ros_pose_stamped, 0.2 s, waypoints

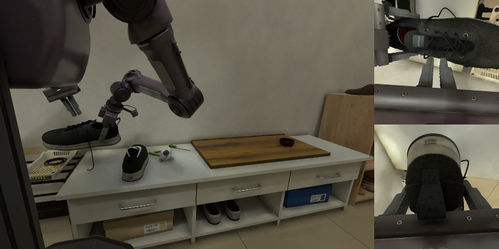R 489 -74 568, 24 42 -88, -97 0 -26, 81. L 493 24 661, 14 -34 -93, 8 94 -33, 10. Base. Camera -331 -235 808, 93 -25 -25, -25 -97 2
right_pose: {position: {x: 0.4889, y: -0.0740, z: 0.5685}, orientation: {x: -0.705, y: 0.664, z: 0.061, w: 0.242}}
right_gripper: {position: 0.0813}
left_pose: {position: {x: 0.4933, y: 0.0237, z: 0.6607}, orientation: {x: 0.026, y: 0.982, z: -0.172, w: 0.075}}
left_gripper: {position: 0.0099}
base: {forward: 0.0000, left: 0.0000, turn_left: 0.000}

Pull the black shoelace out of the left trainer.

right_pose: {position: {x: 0.4885, y: -0.0736, z: 0.5688}, orientation: {x: -0.699, y: 0.669, z: 0.061, w: 0.247}}
right_gripper: {position: 0.0714}
left_pose: {position: {x: 0.4934, y: 0.0239, z: 0.6604}, orientation: {x: 0.034, y: 0.982, z: -0.171, w: 0.076}}
base: {forward: 0.0001, left: 0.0002, turn_left: 0.000}
